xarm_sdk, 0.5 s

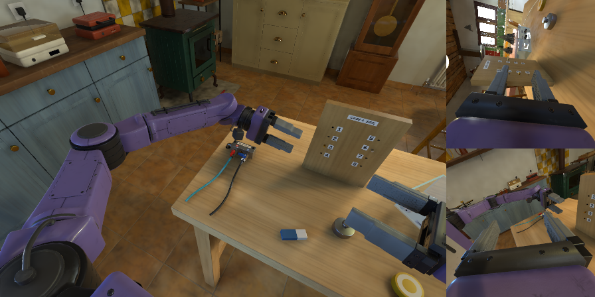R 390 -63 1042, 25 96 -8, 95 -26 -16, 94. L 593 94 933, 5 -98 -19, 0 19 -98, 50. Base. Camera 121 41 1335, 62 35 -70, 50 -87 0
right.set_servo_cartesian([389.8, -62.8, 1041.7, -118.1, -79.6, 13.0])
right.set_gripper_position(850)
left.set_servo_cartesian([592.8, 94.2, 932.6, -100.9, 0.4, -177.2])
left.set_gripper_position(451)
base.move(0.0, 0.0, 0.0)

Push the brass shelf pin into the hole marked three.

right.set_servo_cartesian([389.8, -62.9, 1041.7, -118.1, -79.6, 12.9])
left.set_servo_cartesian([583.3, 118.1, 938.7, -100.9, 0.2, -177.5])
